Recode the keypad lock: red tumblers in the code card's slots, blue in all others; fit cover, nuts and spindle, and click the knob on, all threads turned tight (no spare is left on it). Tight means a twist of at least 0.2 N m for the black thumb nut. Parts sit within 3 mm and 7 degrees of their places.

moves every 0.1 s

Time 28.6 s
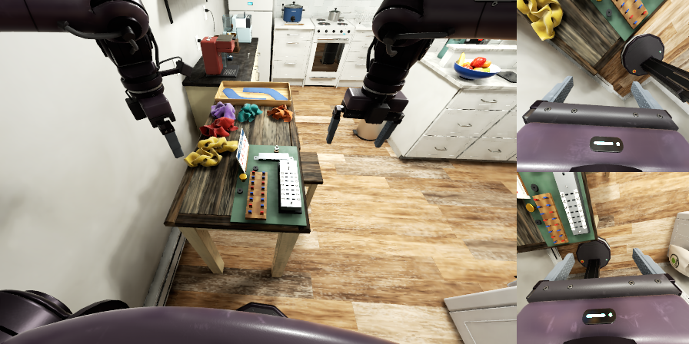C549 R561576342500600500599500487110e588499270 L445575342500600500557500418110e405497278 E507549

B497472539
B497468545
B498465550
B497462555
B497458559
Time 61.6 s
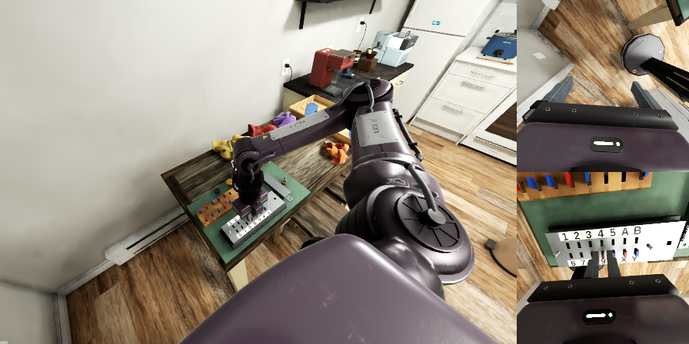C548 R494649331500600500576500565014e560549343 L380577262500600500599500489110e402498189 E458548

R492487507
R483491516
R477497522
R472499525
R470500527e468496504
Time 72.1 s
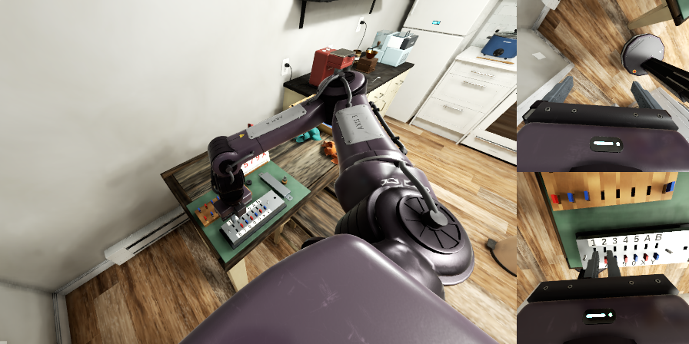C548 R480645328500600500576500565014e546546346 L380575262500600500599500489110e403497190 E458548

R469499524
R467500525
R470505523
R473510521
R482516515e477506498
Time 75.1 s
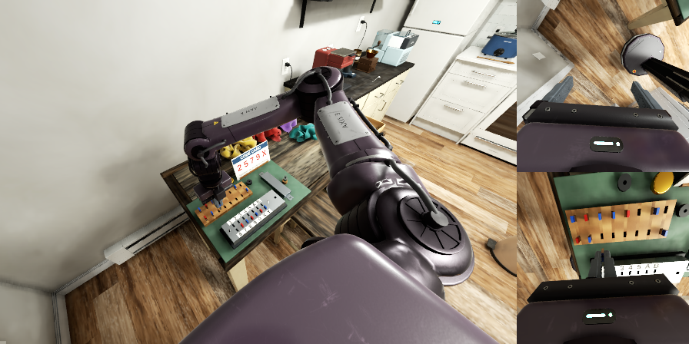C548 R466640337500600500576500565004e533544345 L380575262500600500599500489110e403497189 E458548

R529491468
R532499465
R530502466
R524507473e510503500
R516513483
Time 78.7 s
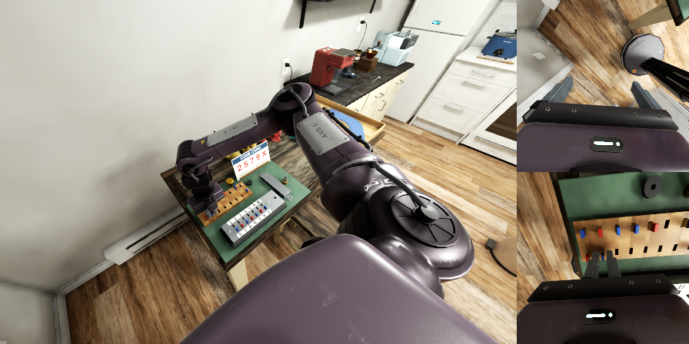C548 R457656337500600500576500565014e522552344 L380575262500600500599500489110e403498189 E458548

R501499500
hold
R501499500500500500486
hold
hold
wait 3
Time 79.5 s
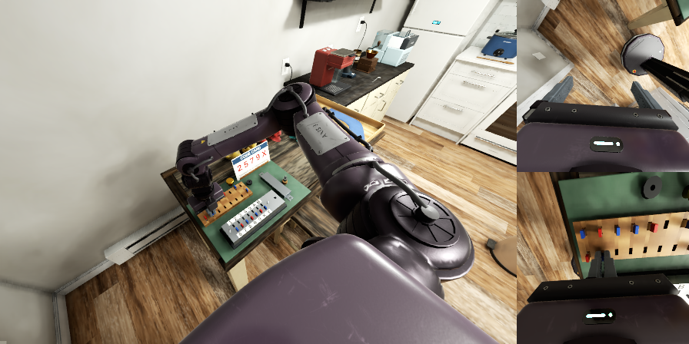C548 R457655338500600500576500565004e522552344 L380575262500600500599500489110e403498189 E458548

hold
R501493499
R502484499
R503475499
R505471497
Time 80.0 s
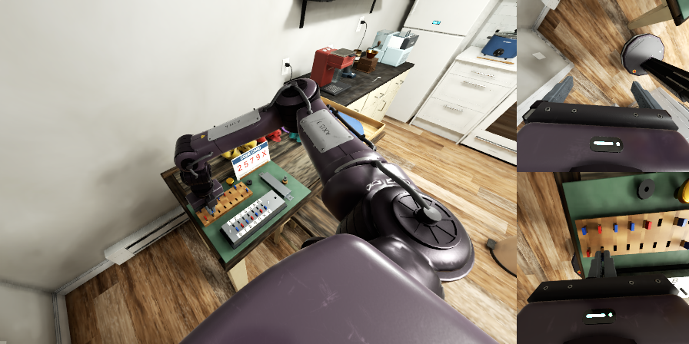C548 R457649337500600500576500565004e524549344 L380575262500600500599500489110e403498189 E458548

R512472492
R520477487e517487502
R529487482e522491502
R534495479
R534500478
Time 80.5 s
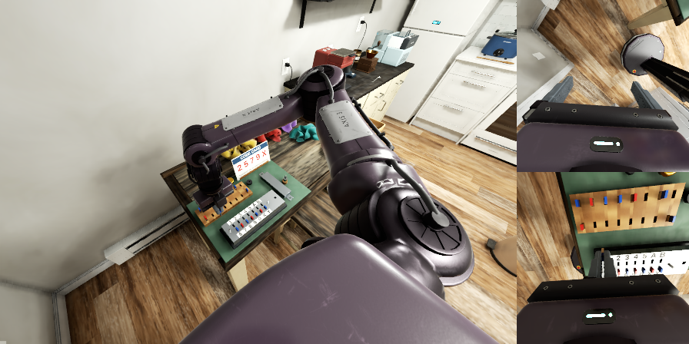C548 R469639330500600500576500565004e536543345 L380575262500600500599500489110e403498189 E458548

R530504481
R521510486
R512515491
R506515496
R503512499
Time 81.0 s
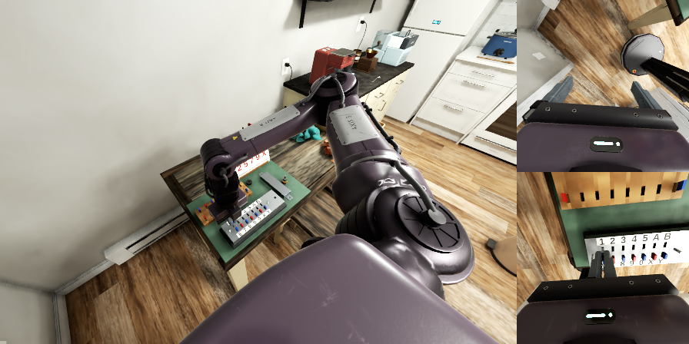C548 R478645324500600500576500565004e542547346 L380575262500600500599500489110e403498190 E458548

R501506500
R501502499
hold
hold
R501506500
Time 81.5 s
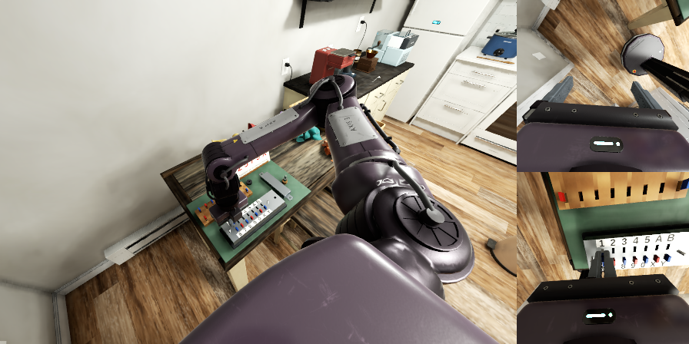C548 R478647324500600500576500565004e542548346 L380575262500600500599500489110e403498189 E458548

R501512500501500500510e493504500
R501509500e493503500
Re496499500
R501500500
hold
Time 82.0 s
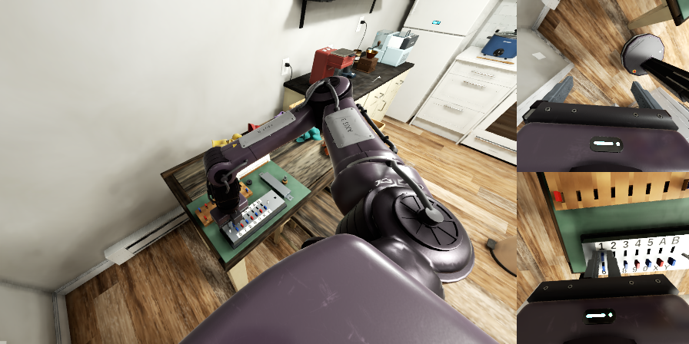C548 R478651324500600501576499565014e540549346 L380575262500600500599500489110e403498189 E458548

hold
R501498499
R501493499
R500488499
R496486501
R490487503
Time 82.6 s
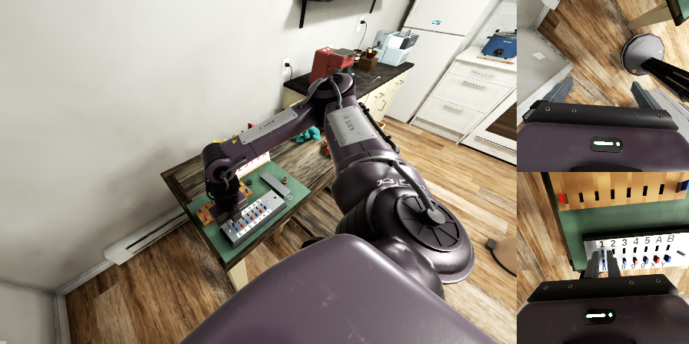C548 R478647324500600501576499565014e541547346 L380575262500600500599500489110e403498189 E458548

R480492506
R470497509
R465499511
R464500512
R466505511e468501495
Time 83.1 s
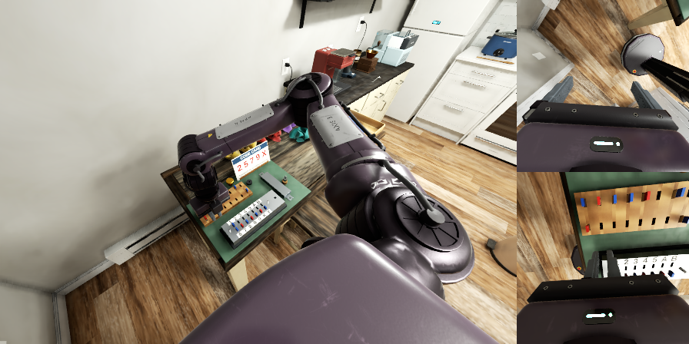C548 R462645330501600501576499565014e528547345 L380575262500600500599500489110e403498189 E458548

R471511509
R480516507
R489520504
R496518502
R500513500
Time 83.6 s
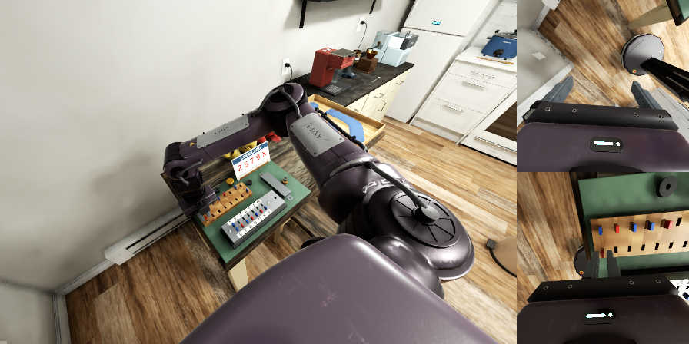C548 R452654333501600501576499565014e517552342 L380576262500600500599500489110e403498189 E458548

R502506500
hold
R501500499
hold
hold
hold
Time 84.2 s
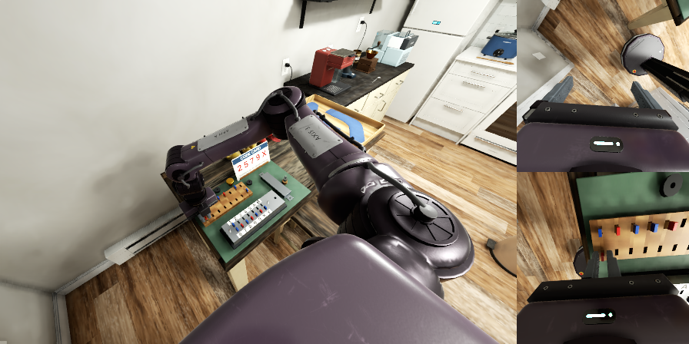C548 R451656333500600501576499565014e517553342 L380576262500600500599500489110e403498189 E458548

R501499500500500500486
hold
hold
hold
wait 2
R502495499
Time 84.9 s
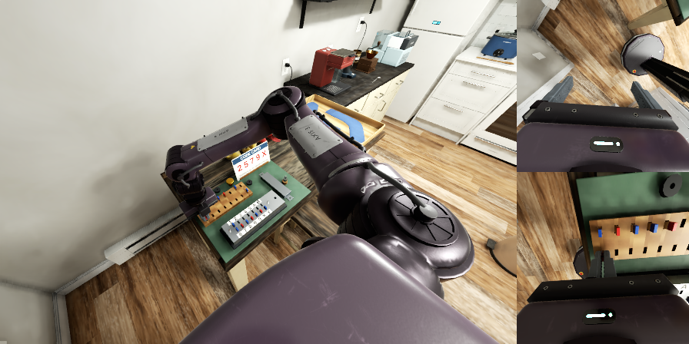C548 R451656333500600501576499565004e517553342 L380576262500600500599500489110e403498189 E458548

R502489499
R502480499
R504472499e506485502
R511470498e512483503
R523473496e523486505
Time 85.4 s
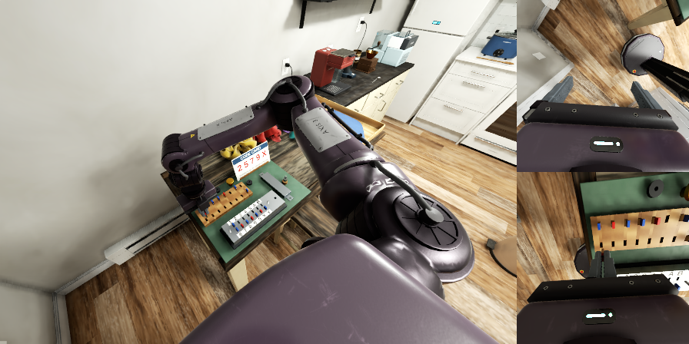C548 R454645333500600501576499565004e521547343 L380576262500600500599500489110e403498189 E458548

R535482493e532491506
R545492492e540496506
R549498491499500500500e540500503
R547502491e540502501
R537507493
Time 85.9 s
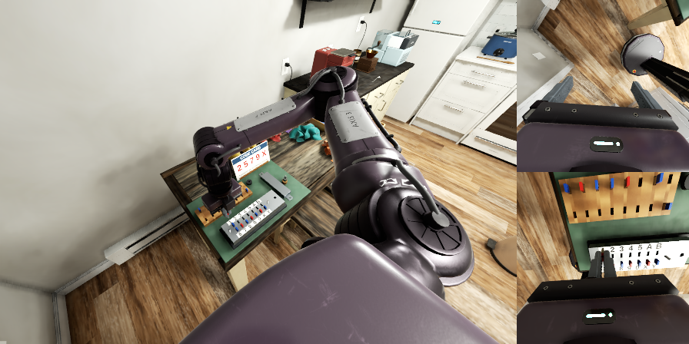C548 R476640328500600500576500565004e542544345 L380575262500600500599500489110e403498189 E458548

R524513495
R512515497
R504514498
R501509499
R501504499
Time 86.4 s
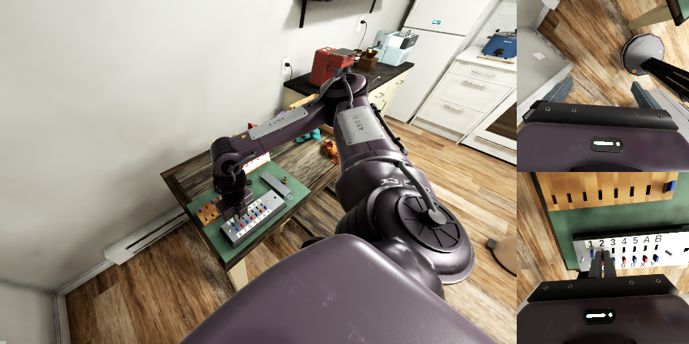C548 R483647327500600500576500565004e547547345 L380575262500600500599500489110e403498189 E458548

hold
hold
hold
R501506499
R501512499500501500510
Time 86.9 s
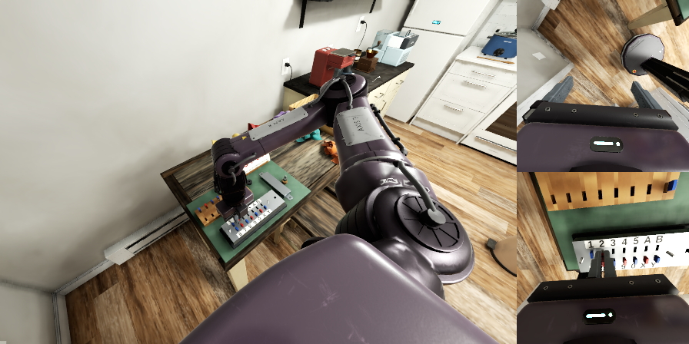C548 R482648327500600500576500565004e547548346 L380575262500600500599500489110e403498189 E458548

R501509499
hold
hold
hold
hold
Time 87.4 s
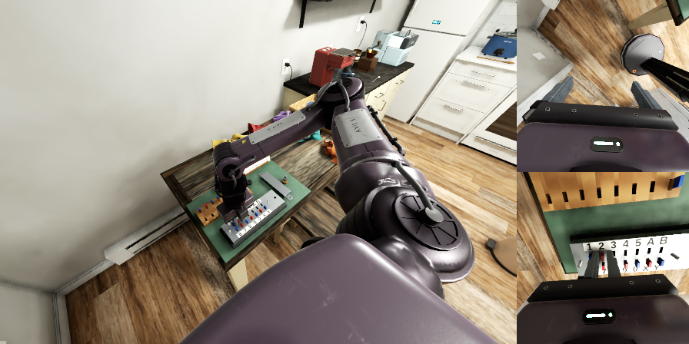C548 R483650327500600500576500565014e547549346 L380575262500600500599500489110e403498189 E458548

R500498500
R500493500
R500488500
R496486503
R490487508
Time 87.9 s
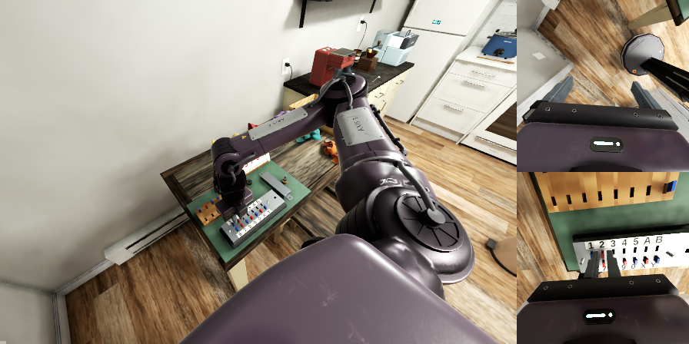C548 R482646328500600500576500565014e547548345 L380575262500600500599500489110e403498189 E458548

R479492517e481494501
R469497525e471495501
R464499530e467497500
R463501530e463500498
R465505529
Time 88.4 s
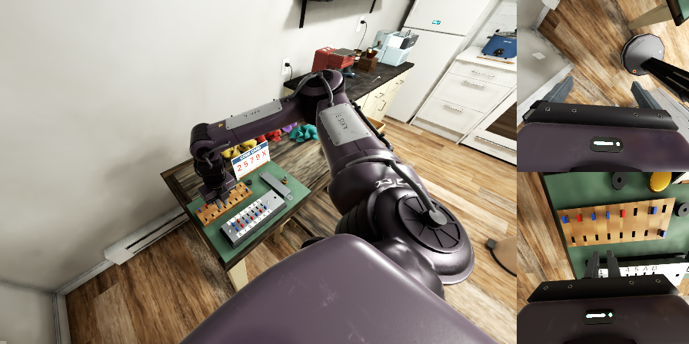C548 R465645342500600500576500565014e533546345 L380575262500600500599500489110e403498189 E458548

R469510526
R479516518
R489520510
R496518504
R500513501
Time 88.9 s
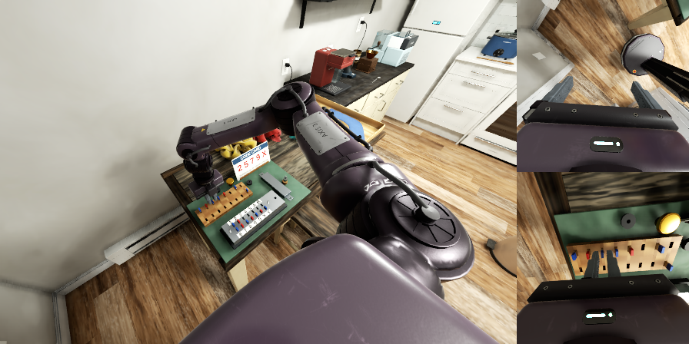C548 R455654351500600500576500565014e521551343 L380576262500600500599500489110e403498189 E458548

R502506499
hold
hold
hold
R501500500500500500486
hold
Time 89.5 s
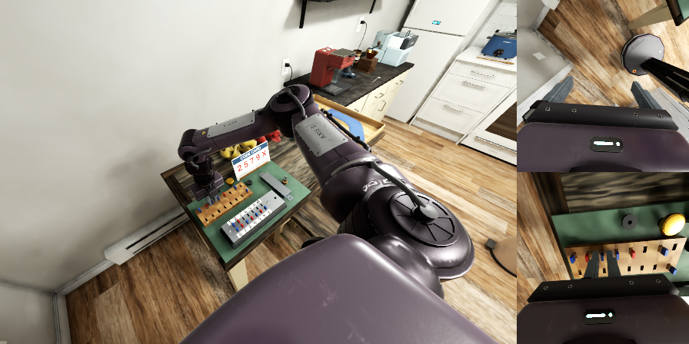C548 R455656351500600500576500565014e521552343 L380576262500600500599500489110e403498189 E458548

hold
R501499499
hold
hold
R501495499
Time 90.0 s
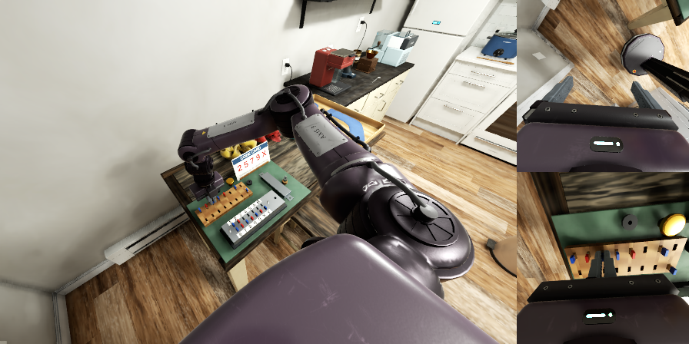C548 R455656351500600500576500565004e521553343 L380576262500600500599500489110e403498189 E458548

R501488499
R502480499
R503472498e503485500
R509471494e508483501
R518474488
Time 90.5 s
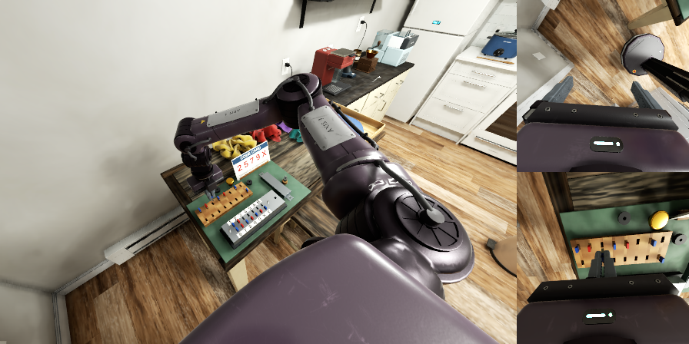C548 R456645350500600500576500565004e525546344 L380575262500600500599500489110e403498189 E458548

R527482483
R534491480
R538497477
R539499476e532499500
R538501476
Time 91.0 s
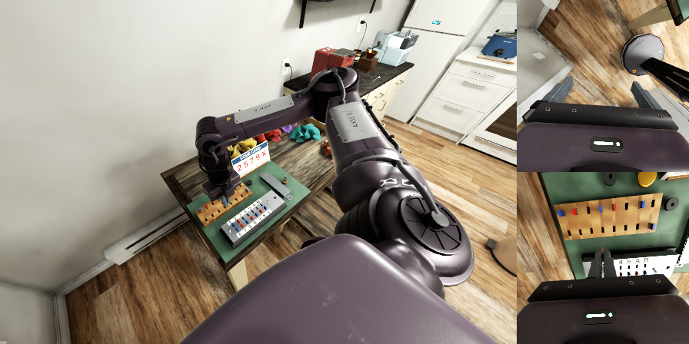C548 R474639339500600500576500565004e543544345 L380575262500600500599500489110e403498189 E458548

R535502478500499499500
R528506482
R519513488
R510516494
R504514497
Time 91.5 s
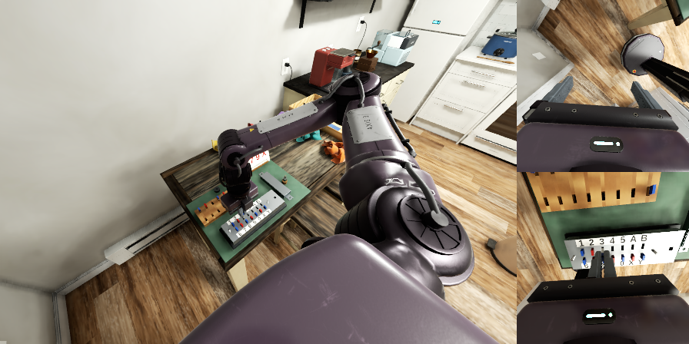C548 R486644331500600500576500565004e552547345 L380575262500600500599500489110e403498190 E458548

R501509499
hold
hold
hold
R501506499
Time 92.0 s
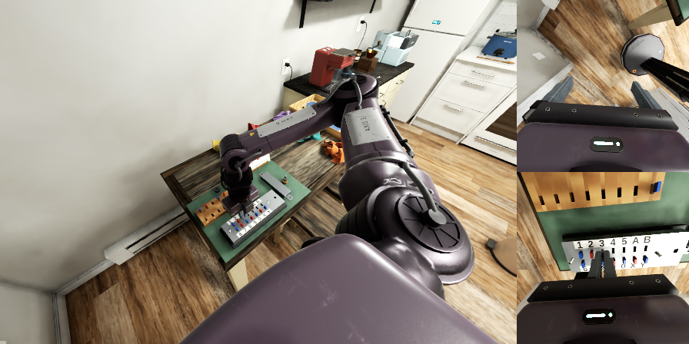C548 R487647331500600500576500565004e552548345 L380575262500600500599500489110e403498189 E458548

R501512499500500500510
R501509500
R501503500
R501500499
hold
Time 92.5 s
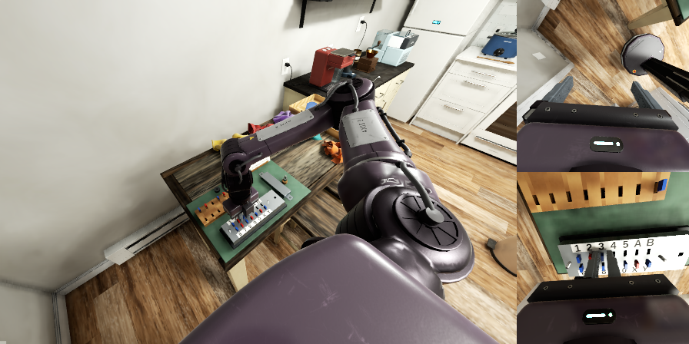C548 R487650331500600500576500565014e552549345 L380575262500600500599500489110e403498189 E458548

R501493499e497494500
R500487500
R495485503
R489487508
R480492518
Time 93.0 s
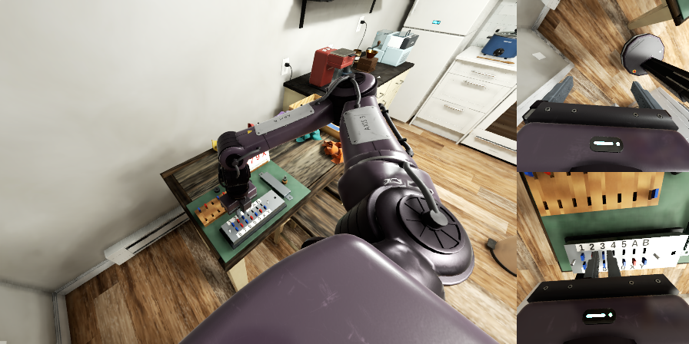C548 R484645333500600500576500565014e550546345 L380575262500600500599500489110e403498190 E458548

R471497526
R466500531
R464501532e465498501
R466504530e463500499
R470509527e463504497
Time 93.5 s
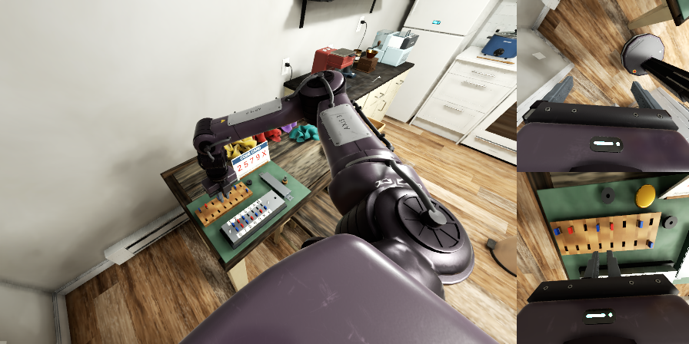C548 R467646349501600500576500565014e534546345 L380576262500600500599500489110e403498189 E458548

R479517518e471511497
R489520510e481512498
R497518504
R500512501
R502507500
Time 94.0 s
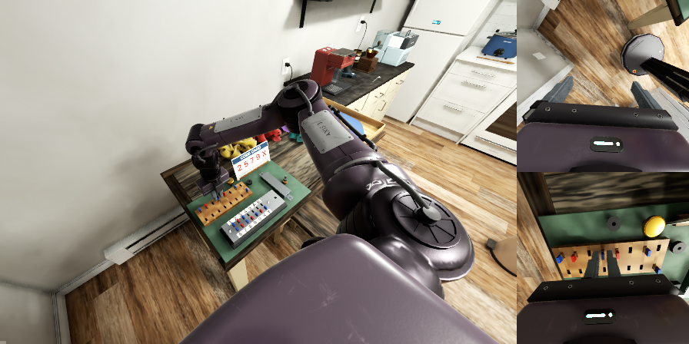C548 R460655355501600500576500565014e525551344 L380575262500600500599500489110e403498189 E458548

hold
hold
hold
R501499499500500500486
hold
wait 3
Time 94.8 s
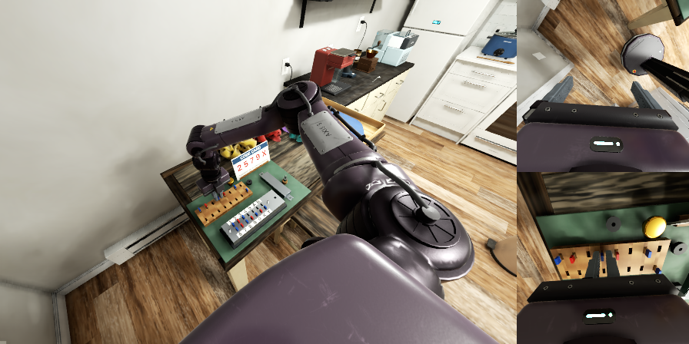C548 R460655355500600500576500565005e525551344 L380575262500600500599500489110e403498189 E458548

hold
hold
hold
R501496499
R501489499
R501480499
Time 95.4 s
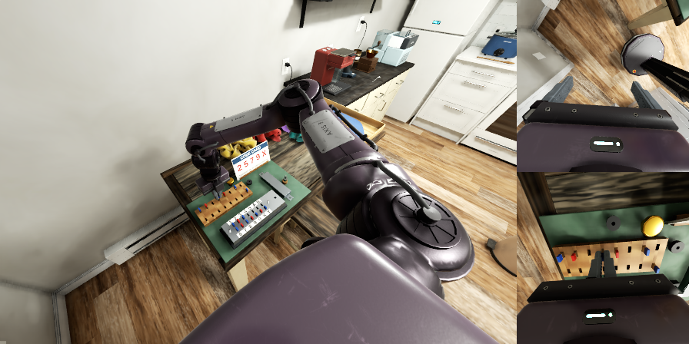C548 R460652355500600500576500565004e526550344 L380575262500600500599500489110e403498189 E458548

R503472498
R508470494
R517473488
R526481483e526491502
R534491478e530494501
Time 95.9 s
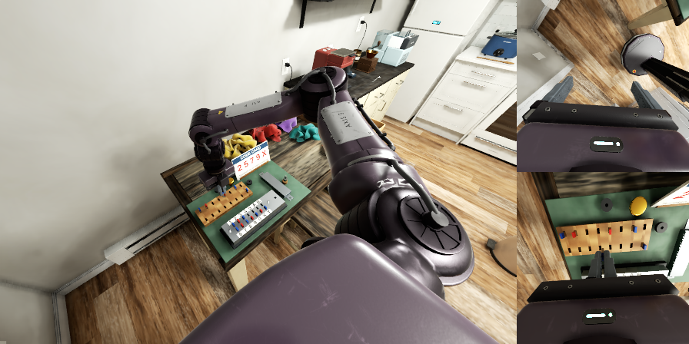C548 R468639349500600500576500565004e536544345 L380575262500600500599500489110e403498189 E458548

R537498475e532498500
R538500474e534502499
R536501475e531504497
R533502477e528503496
R527506481500500500500e521504496
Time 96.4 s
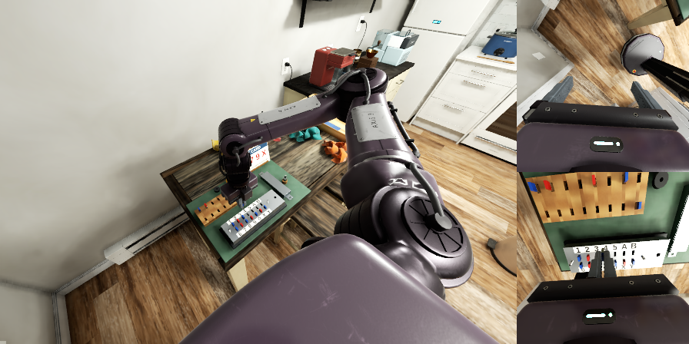C548 R487640337500600500576500565004e554544344 L380575262500600500599500489110e403498189 E458548

R518512488
R509516493
R504514497
R501509499
hold
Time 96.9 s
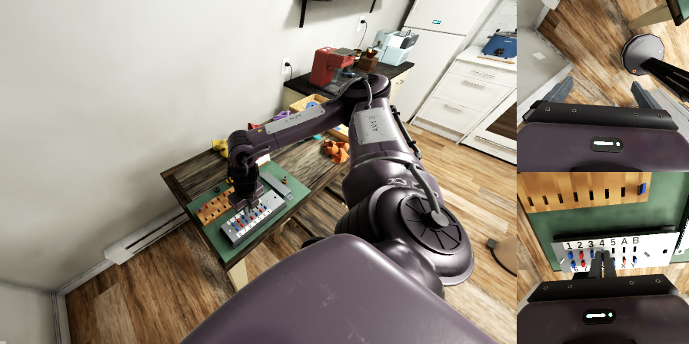C548 R491647334500600500576500565004e557547343 L380575262500600500599500489110e403497189 E458548

R501500499
hold
hold
R500506499
R500512499500500500510
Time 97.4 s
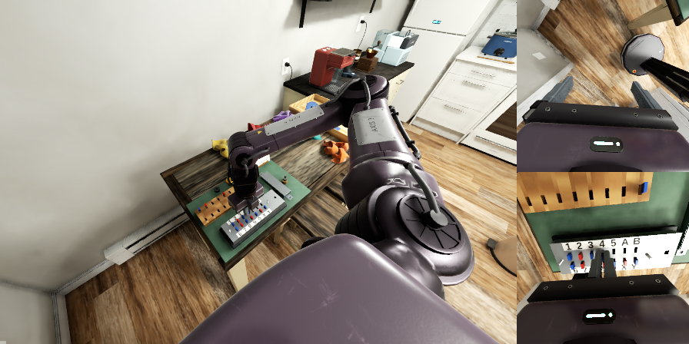C548 R491648334500600500576500565004e557547344 L380575262500600500599500489110e403497189 E458548

R501509499
R501503499
hold
R501498499
R501493499
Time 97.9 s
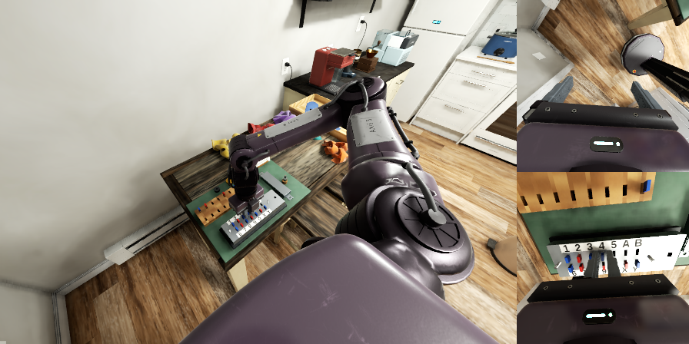C548 R491650334500600500576500565014e556548344 L380575262500600500599500489110e403497189 E458548

R500488500
R496486504
R490486509
R480491518
R472497527e470494505
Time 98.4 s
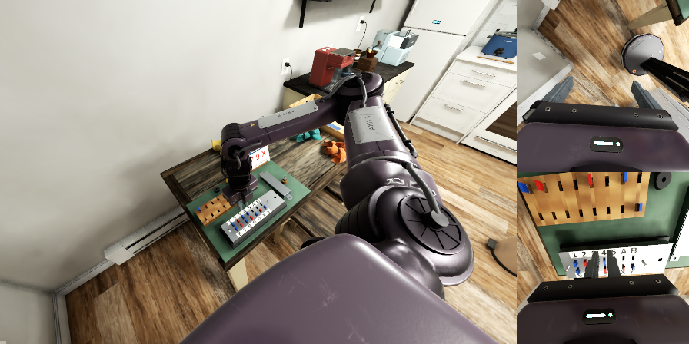C548 R484644341500600500576500565014e553546345 L380575262500600500599500489110e403498190 E458548

R467500532
R465500533
R468505531
R471510528
R480516519
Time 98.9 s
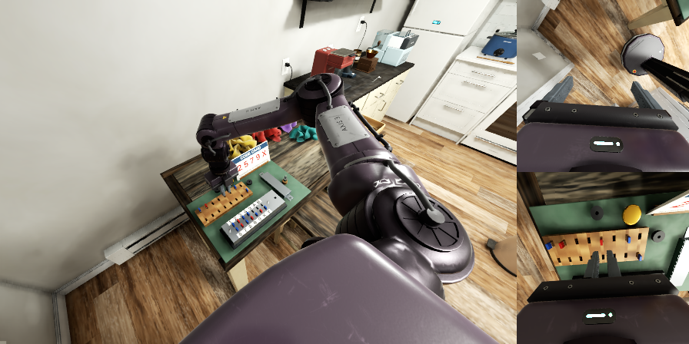C548 R467648357500600500576500565014e535547345 L380575262500600500599500489110e403498189 E458548

R489519511
R497518504e487507499
R501513500
R501506500
hold
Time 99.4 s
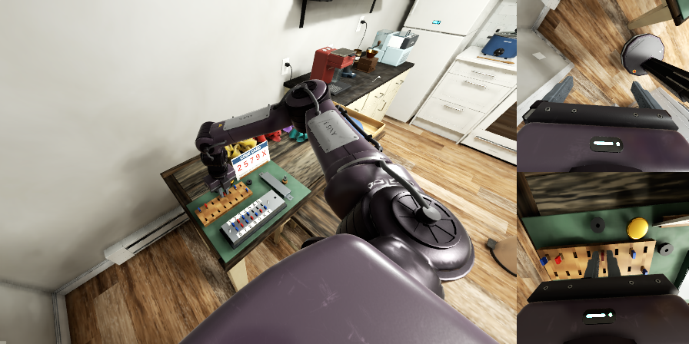C548 R465655360500600500576500565014e530551345 L380575262500600500599500489110e403498189 E458548

hold
hold
R501499499500500500486
hold
hold
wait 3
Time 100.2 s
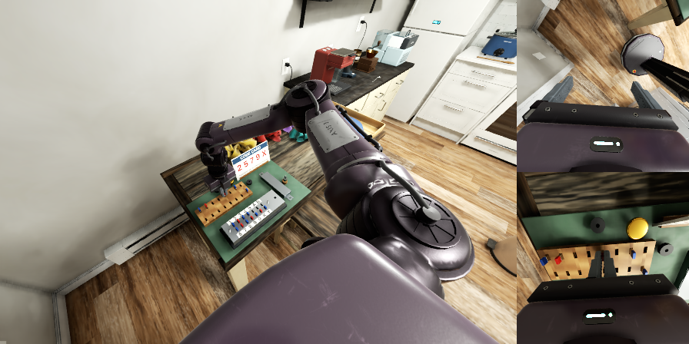C548 R465655360500600500576500565004e530551345 L380575262500600500599500489110e403498189 E458548

R501495499
R501489499
R501480498
R503472497
R508470494
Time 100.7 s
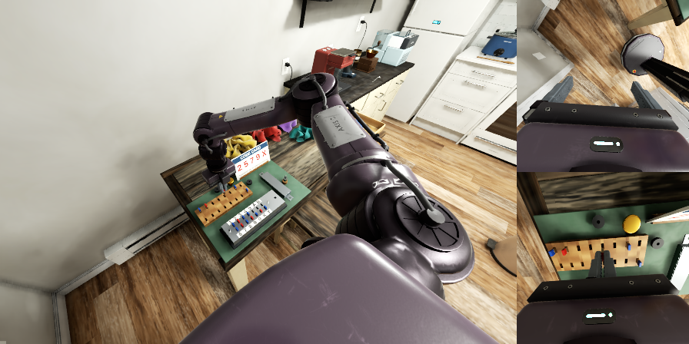C548 R466646359500600500576500565004e532547345 L380575262500600500599500489110e403498189 E458548

R516473488
R525482482e524490500
R532491477
R536498474
R537500473
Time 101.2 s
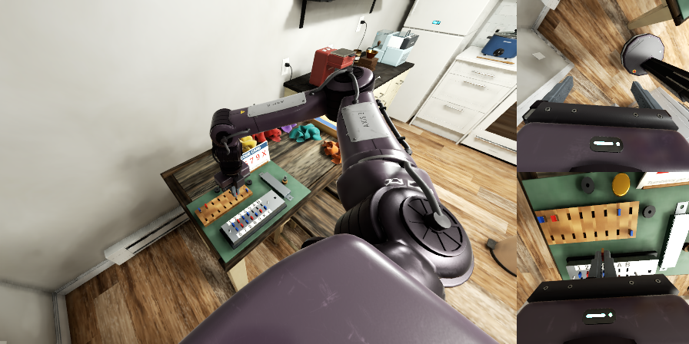C548 R481640348500600501576500565004e548544345 L380575262500600500599500489110e403498189 E458548

R535501474
R532502476
R526506480e520501495
R518513486e509504497
R509515493e502505500
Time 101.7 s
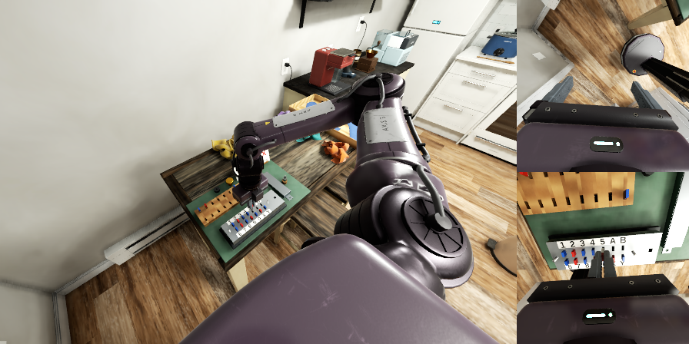C548 R494644338500600500576500565004e562545342 L380575262500600500599500489110e403497190 E458548

R503513497
R500509499
hold
R501500499
hold
